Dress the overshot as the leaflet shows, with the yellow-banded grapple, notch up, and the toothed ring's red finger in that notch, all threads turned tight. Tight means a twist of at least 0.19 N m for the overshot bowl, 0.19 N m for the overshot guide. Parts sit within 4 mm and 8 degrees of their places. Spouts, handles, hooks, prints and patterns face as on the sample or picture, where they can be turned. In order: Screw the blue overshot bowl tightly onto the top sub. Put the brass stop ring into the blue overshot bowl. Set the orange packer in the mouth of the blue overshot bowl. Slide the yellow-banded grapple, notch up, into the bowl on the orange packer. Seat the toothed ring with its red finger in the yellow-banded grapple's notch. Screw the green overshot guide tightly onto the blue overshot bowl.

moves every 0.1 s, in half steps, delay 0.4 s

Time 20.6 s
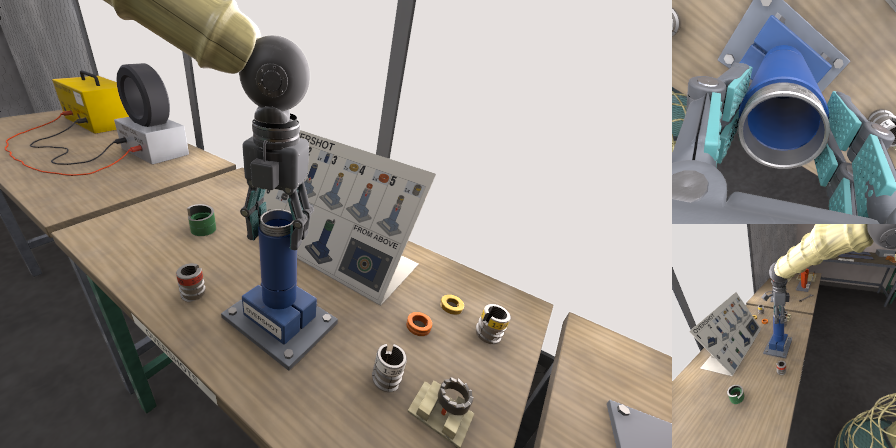C532 R484576368500600500596500472060e378463354

hold
R500498498500476500500
R500498498500434500500
R500496498500406500500e529456465
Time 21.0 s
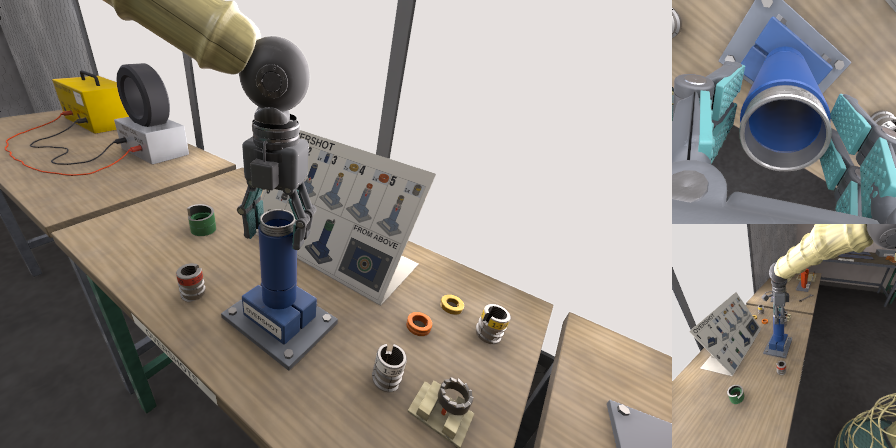C532 R484576368500600500596500472070e378463354

R502496498500396500500
R500498500500396500500
R498500500502396500500e545454451
R498500500502396502500
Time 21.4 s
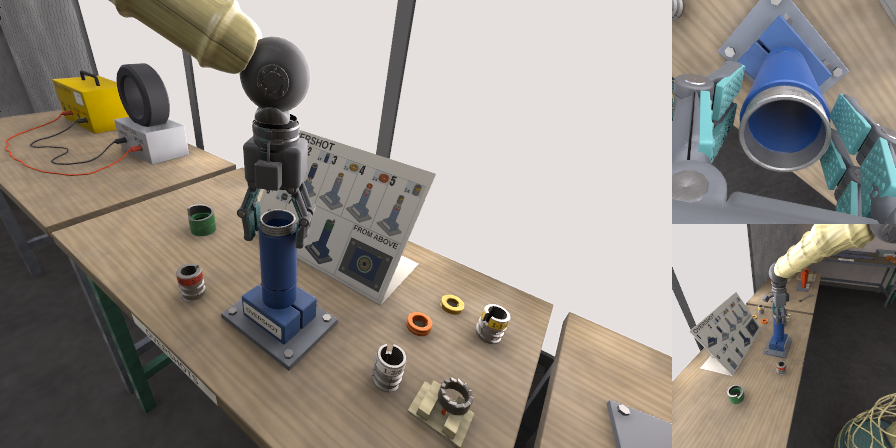C532 R484576368500600500600500495070e380459352

R498498500500396500500
R500498500500396500500
R500498498500396500500
R500498500500396500500
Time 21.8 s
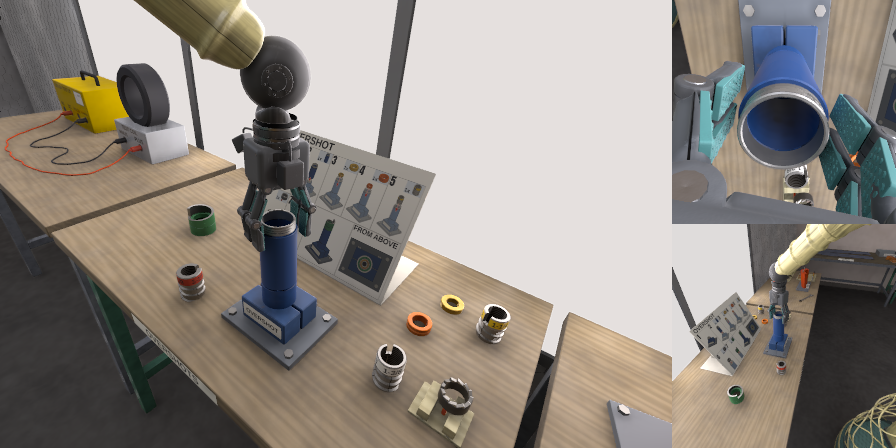C532 R484576368500600500568500574070e392447339

R500498500500398500500
R498498500500398502500e559478442
R498500498500396502500
R500500498502396500500
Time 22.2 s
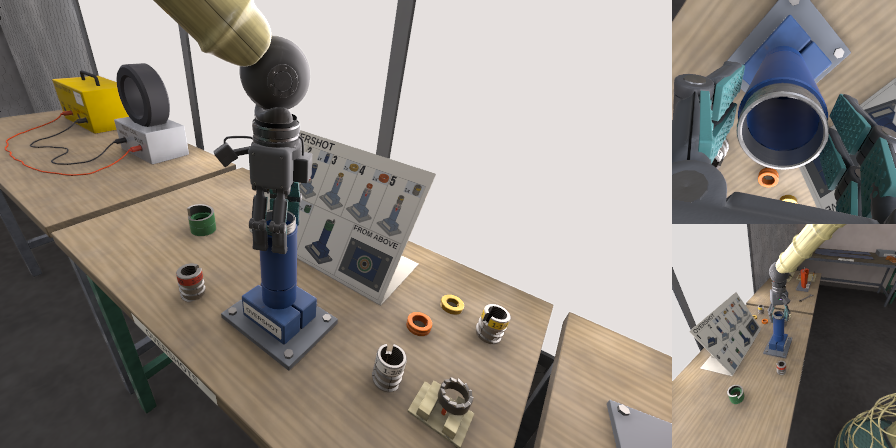C532 R484576368500600500506500600070e401440330

R500498500502398500500
R500498500500398500500
R500498500500396500500
R498500500500396500500
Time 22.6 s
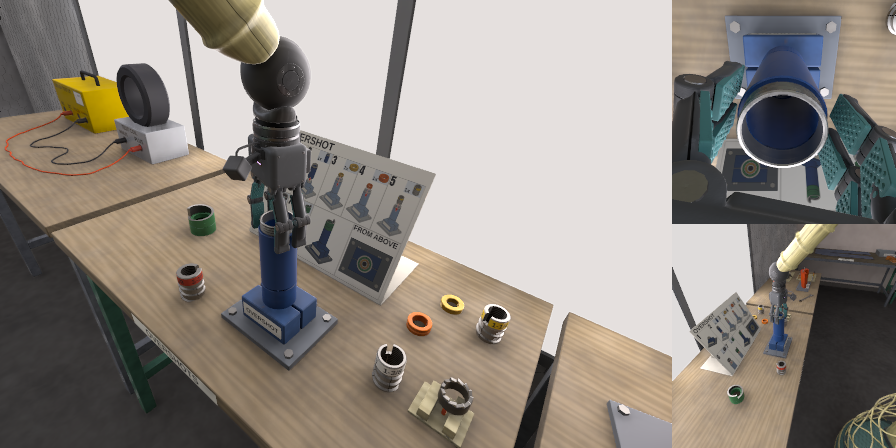C532 R484576368500600500433500575070e414435317

R498500498500398502500
R500500498500398502500
R500498500500396500500e563516443
R498498500500396500500
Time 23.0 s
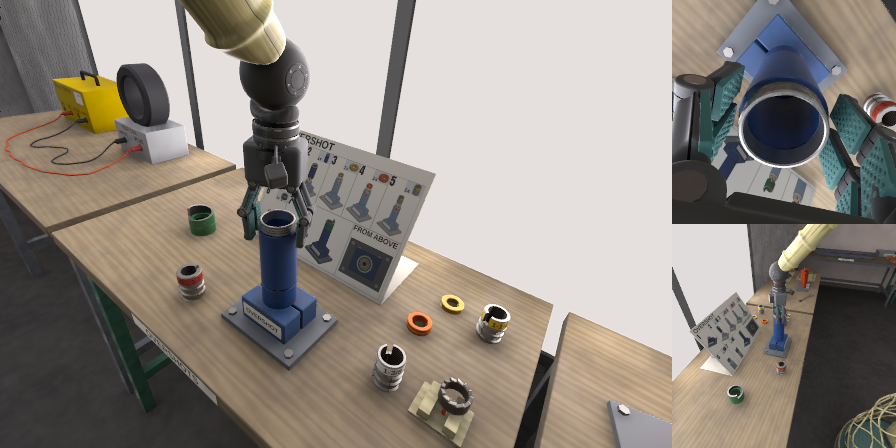C532 R484576368500600500400500506070e428433303

R498498500500398500500
R500500500502398502500
R500500500502396502500
R500500498500396500500
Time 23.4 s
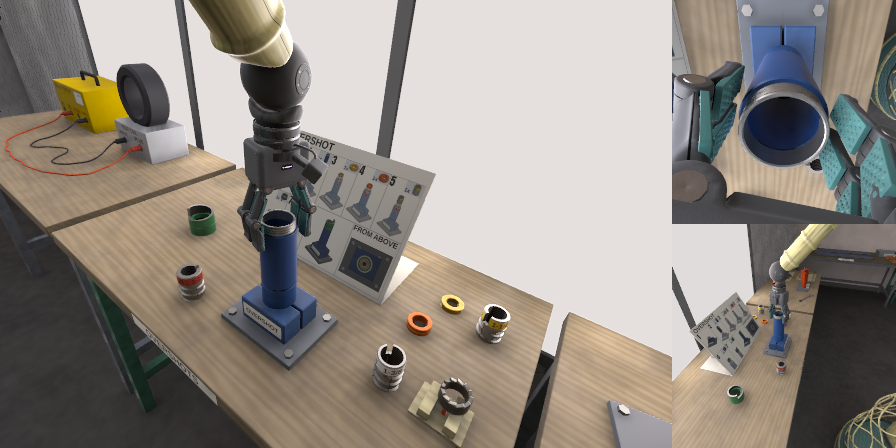C532 R484576368500600500425500434070e443436290

R498500500500396500500
R498498500500398500500
R500500500500398500500
R498500500500396500500
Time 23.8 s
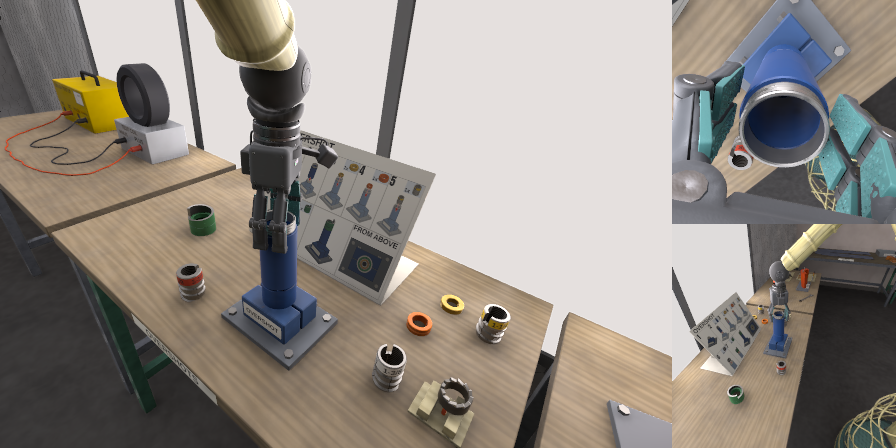C532 R484576368500600500494500400070e458443277

R498500500500396502500
R498498500500414500500
R498498500500448500500
R498498500500476500500
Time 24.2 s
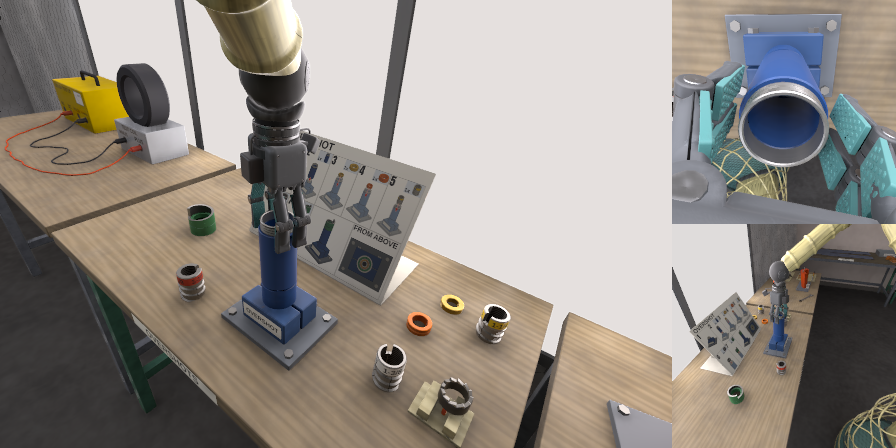C532 R484576368500600500566500425070e471453268

R498500500500492500500
hold
hold
R498498500500500500478
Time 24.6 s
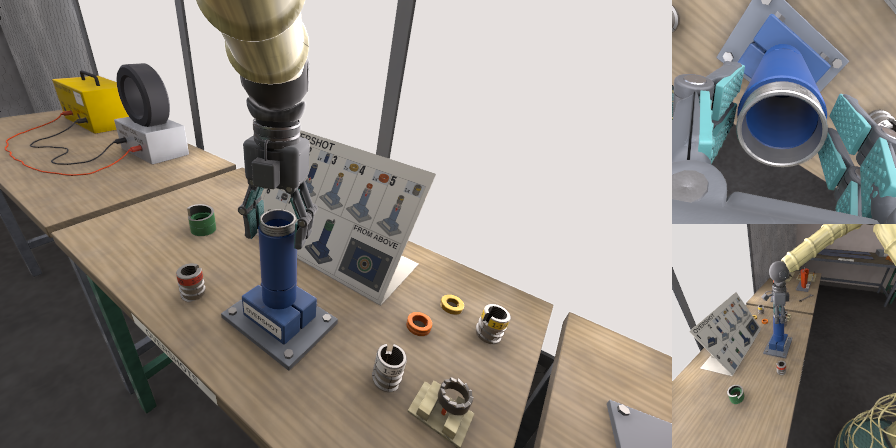C532 R484576368500600500597500476070e478462262

hold
hold
hold
R498500500500524500500
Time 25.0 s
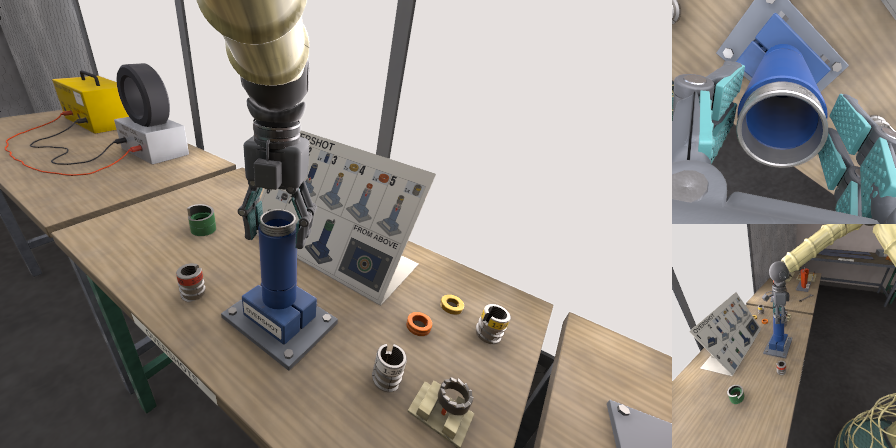C532 R484576368500600500598500480070e479463262

R498500500500568500500
R498500500500598500500
R498500500500608498500
R498500500500608498500e446448542
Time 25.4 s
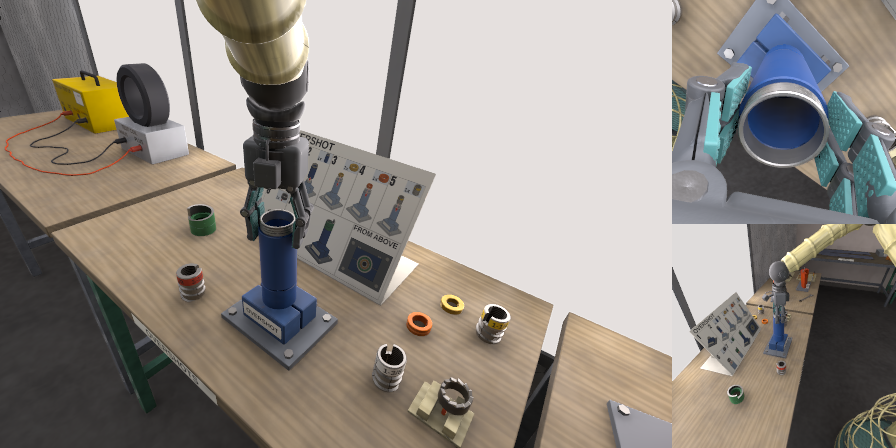C532 R484576368500600500598500480061e479463262

R498500500498608498500
R498500500498608498500
R498500500498608498500
R498500500498608498500
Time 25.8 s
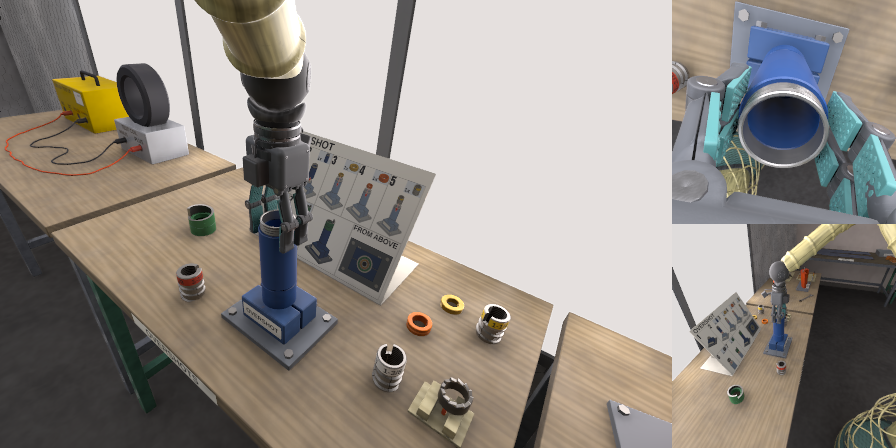C532 R484576368499600501559501419061e468451269

R498500500498608498500
R498500500496608501500
R498500500496606501500
R498500500496606501500
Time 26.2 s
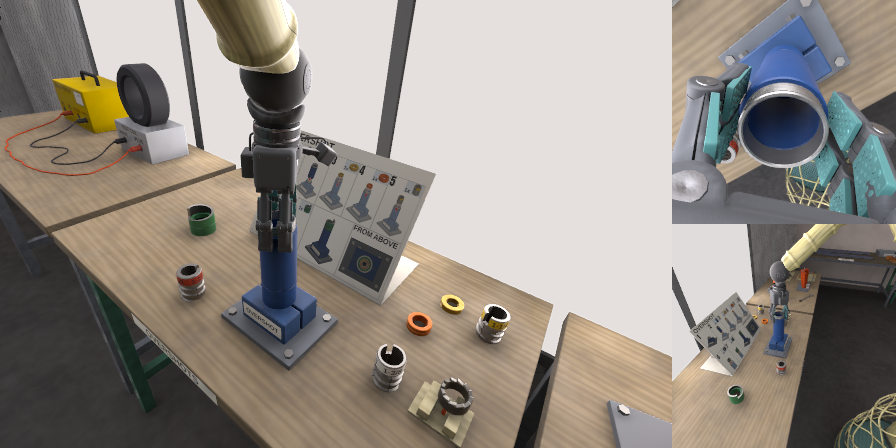C532 R484576368500600501491501400061e458443277

R498500500498608500500
R498500500498608500500
R498500500498608500500
R498500502498608500500
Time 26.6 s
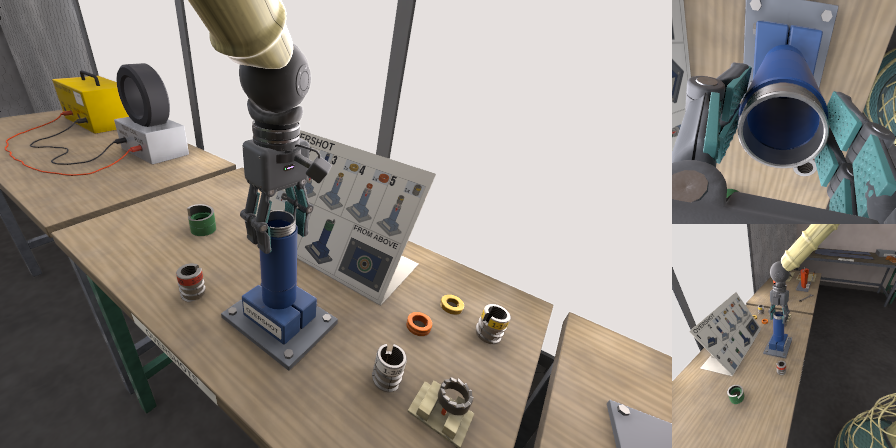C532 R484576368500600501421501438061e443436290

R498500502498608500500
R498502500498610498500
R498502498500612498500e423516572
R498500500500614500500
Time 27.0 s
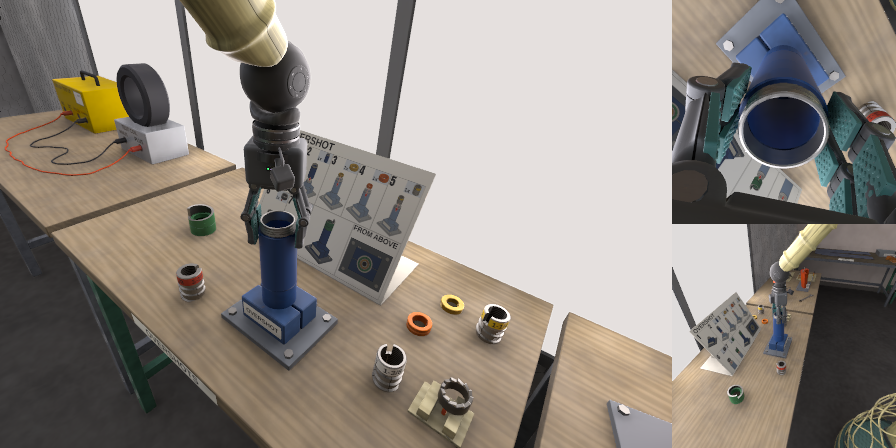C532 R484576368500600501401500515061e428433304

R498500500498614500500
R498502500498614500500
R498502500498614500500
R498502500498594500500
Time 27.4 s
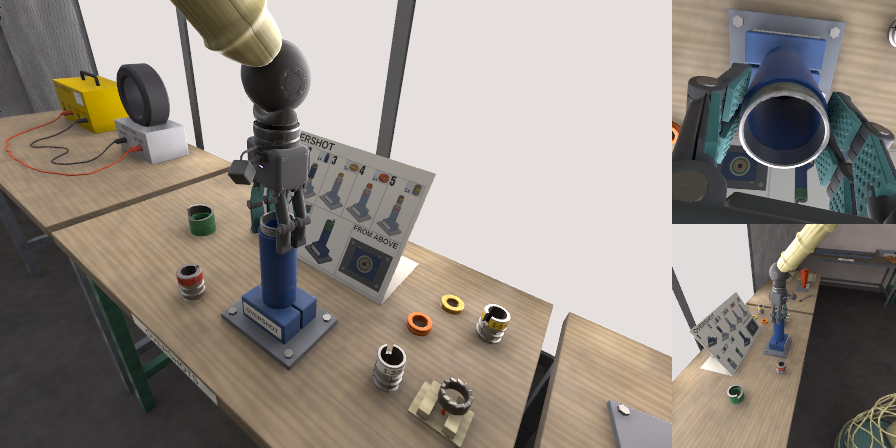C532 R484577368500600501441499581061e414435317

R498500500500562498500
R498502500500532500500
hold
hold
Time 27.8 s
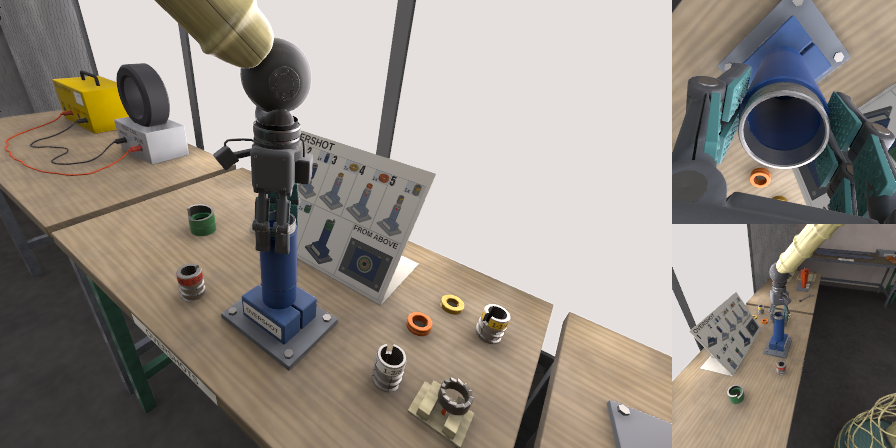C532 R484577368499600500526500596061e397443334

R498502500500506500511
hold
hold
hold
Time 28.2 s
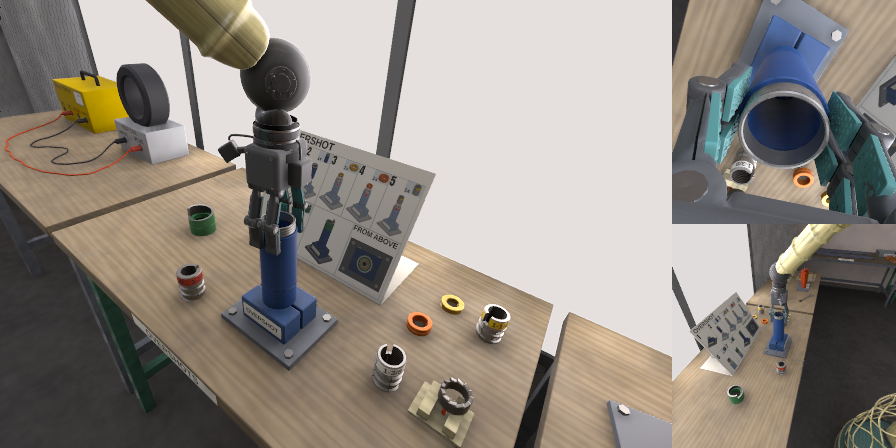C532 R484577368500600500544500590060e395444335

R500498498
hold
hold
hold
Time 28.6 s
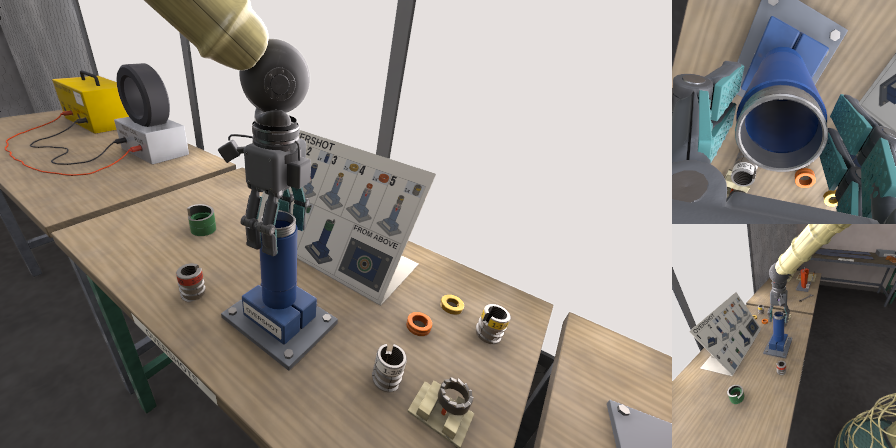C532 R484577368500600500546500589071e395444336

R500478500e487496499
R500456498
R503440497
R510440492500498500495
R538466475
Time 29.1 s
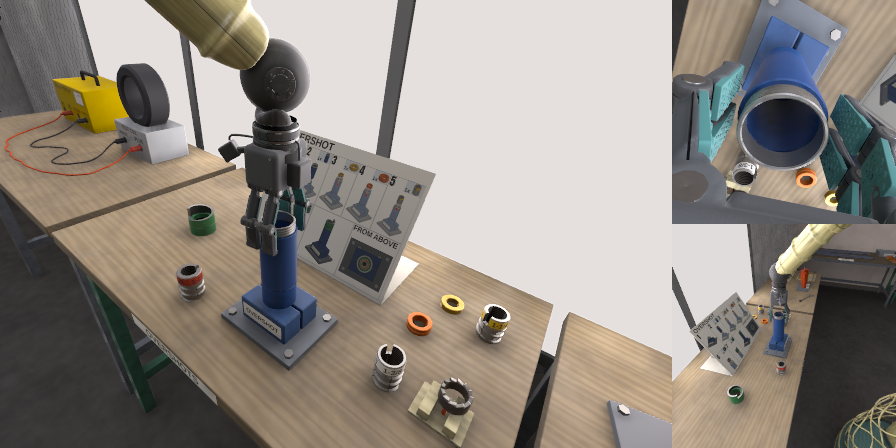C532 R484577368500600500546500589071e395444336

R565496459500496500500
R584514451500494500500
R591520450500494500500e583514488
R595522455500494500500
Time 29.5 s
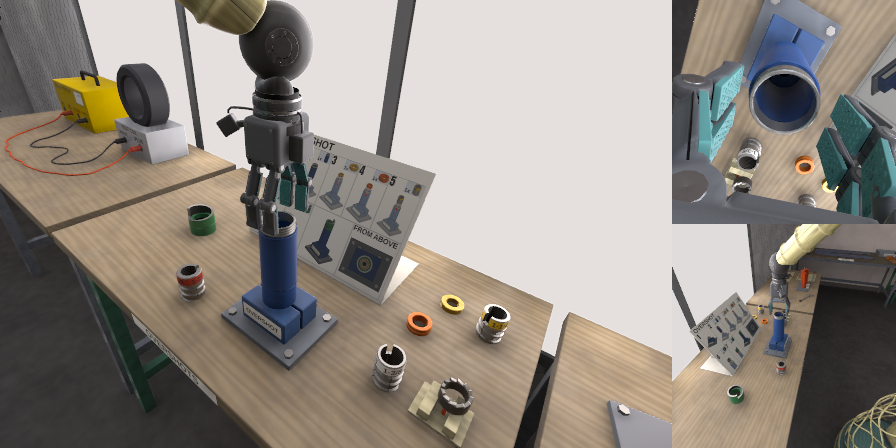C532 R485566367500600501546500589071e391441333

R594526463500492498500
R598532473500494498500
R601536482500494500500
R599538495500494500500
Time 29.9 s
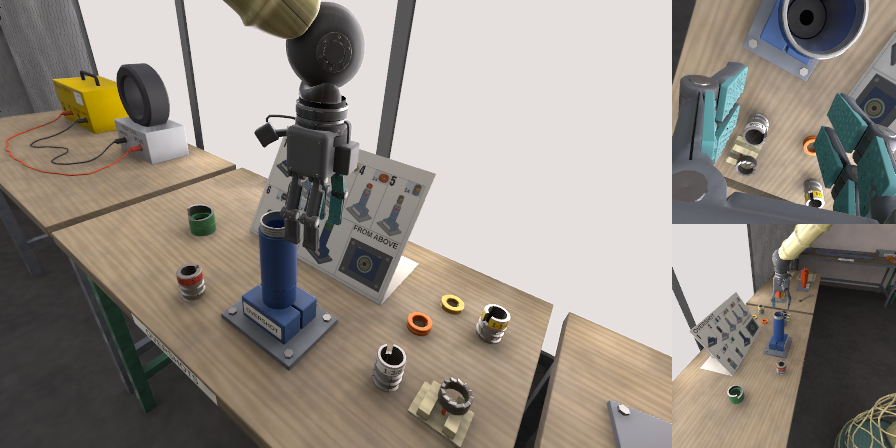C532 R502567357500600500543500590066e406441329

R598540509500494498500
R593544523502494498500
R590546536502492498500e573578515
R584548547502492498500
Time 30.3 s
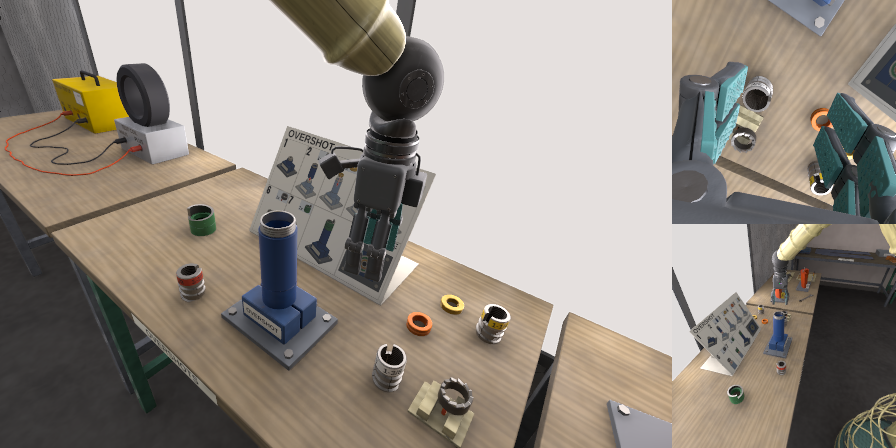C532 R523574351499600500538500593066e427449327

R579550554502494498500
R573552562502494498500
R566552568502494498500
R560556571502494498500
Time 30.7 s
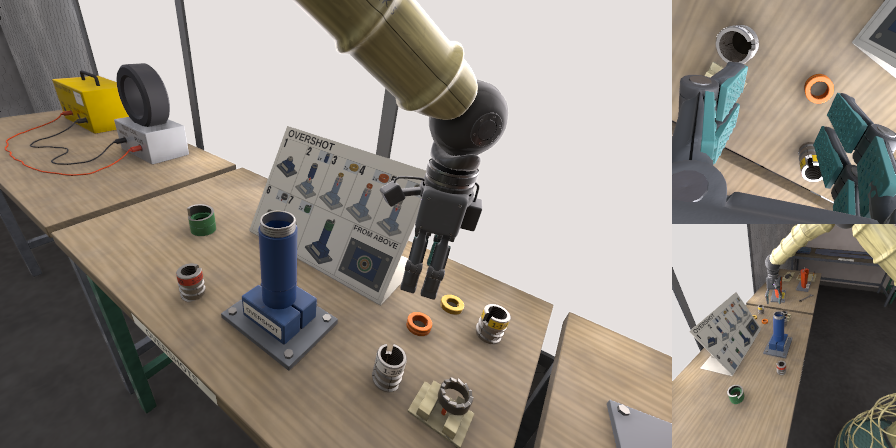C532 R544583355499600500533500594066e444464328

R554560570502494500500
R547570566502494500500
R539574557502494498500
R525564540
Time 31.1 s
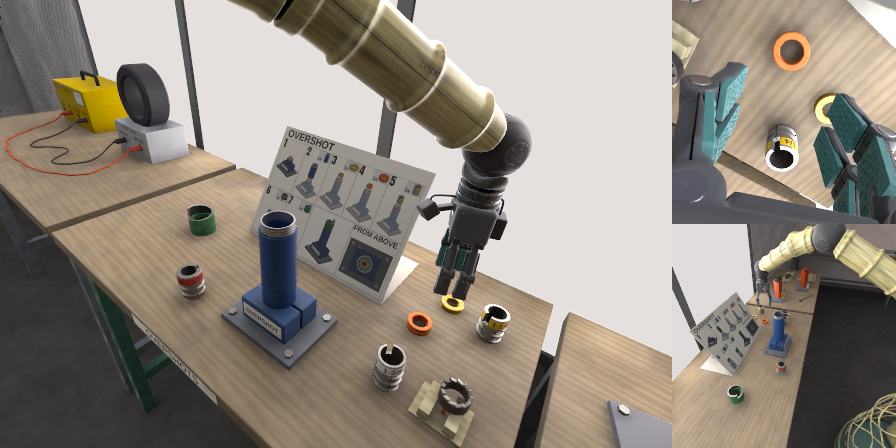C532 R561594367499600499529501596066e458485332

R509548523
R498524511
hold
R493494504502498500500
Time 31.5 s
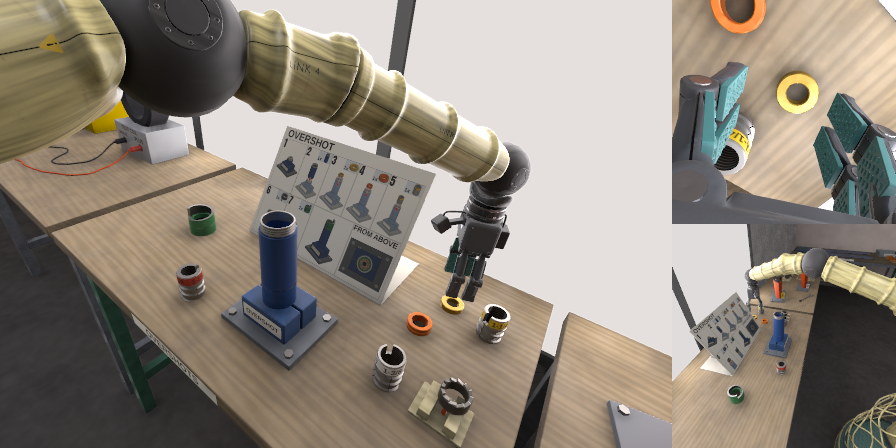C532 R572609381499600499524501597066e469512333

hold
hold
hold
hold
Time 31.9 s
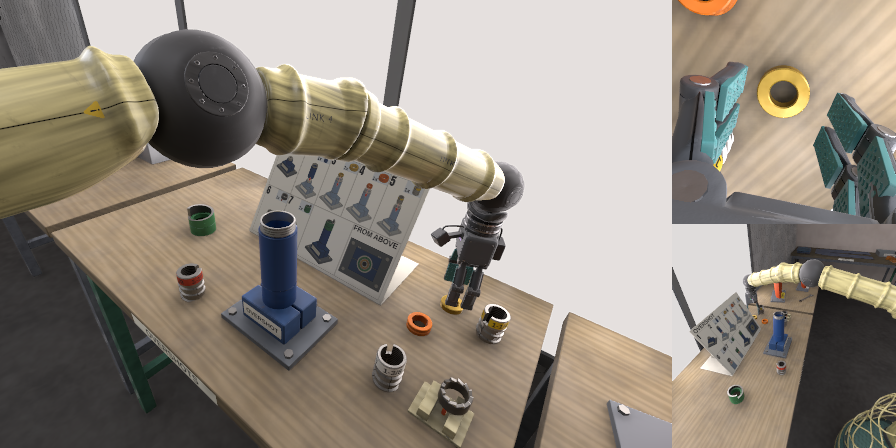C532 R574616383500600500524500597066e470519333

R503504497
hold
R498500500
hold
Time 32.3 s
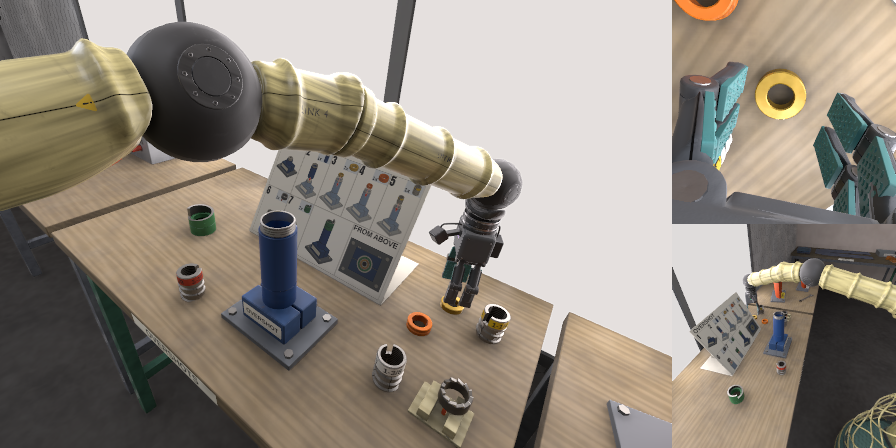C532 R573615384500600500523500597066e470519333

hold
hold
R498510498
R500526498
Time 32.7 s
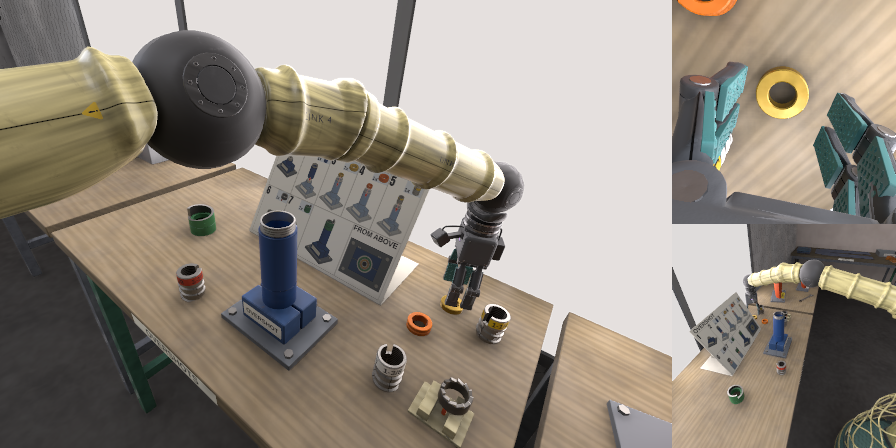C532 R574616383500600500523500597066e471520333

R502532498
R502530498
R498520498
R496510499
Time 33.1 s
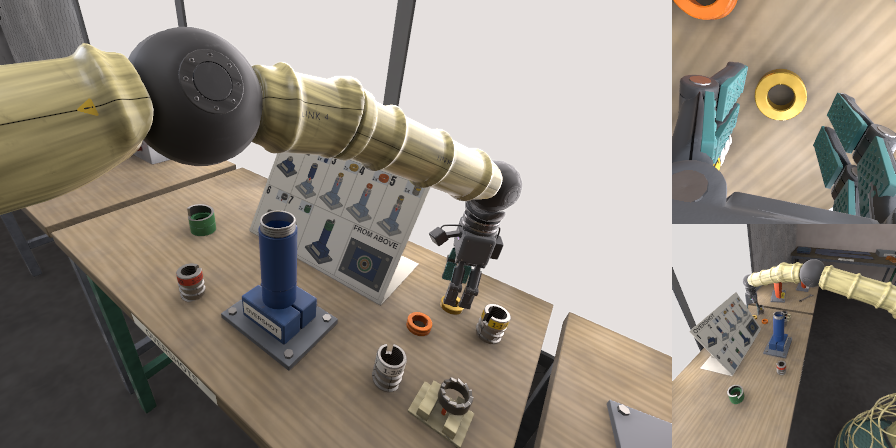C532 R573616384500600500523500597066e471520333

R496502499
hold
hold
R500500498500500500467
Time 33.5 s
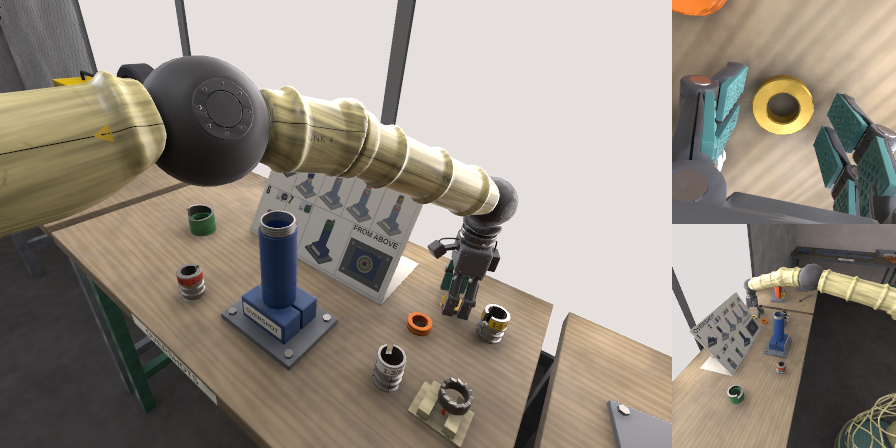C532 R574623383500600500523500597066e472525333

hold
hold
hold
hold
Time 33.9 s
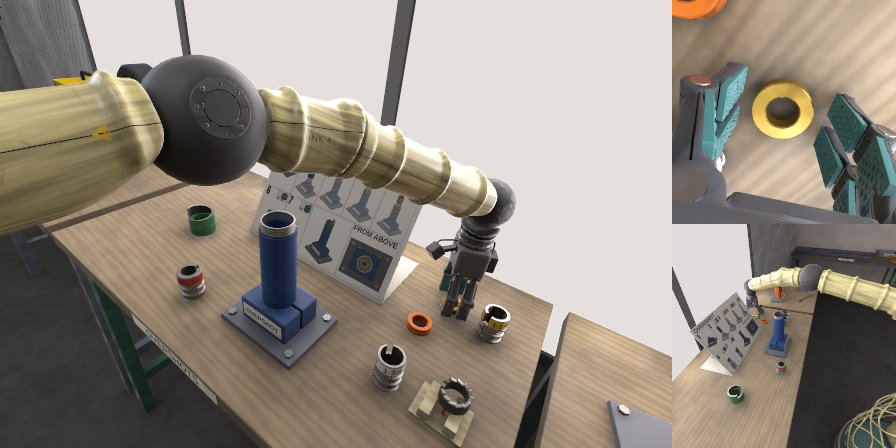C532 R573624383500600500523500597066e472525333

hold
R498496500
hold
R498492500
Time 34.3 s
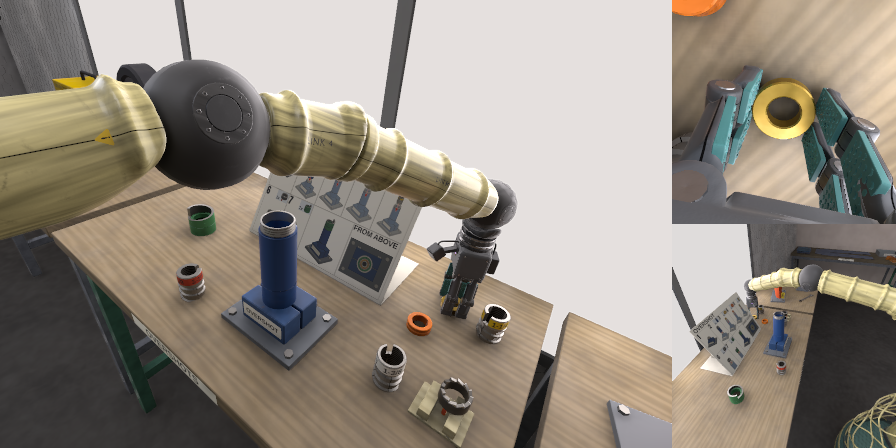C532 R573624383500600500523500597045e472525332

hold
R496492501
hold
hold
